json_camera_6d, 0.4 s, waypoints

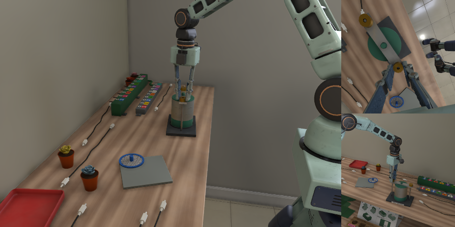R 49 -74 1085, -3 92 40, 93 17 -33, 26. Base. Camera 1391, 3 -91 -40
{"arm": {"position": [0.049, -0.074, 1.085], "rotation": [0.368, -0.360, 0.857, 0.929, 0.171, -0.327], "gripper": 0.026}, "base": [0.000, 0.000, 0.000]}

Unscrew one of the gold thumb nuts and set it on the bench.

{"arm": {"position": [0.049, -0.078, 1.083], "rotation": [-0.489, -0.361, 0.794, 0.872, -0.169, 0.460], "gripper": 0.018}, "base": [0.000, 0.000, 0.000]}
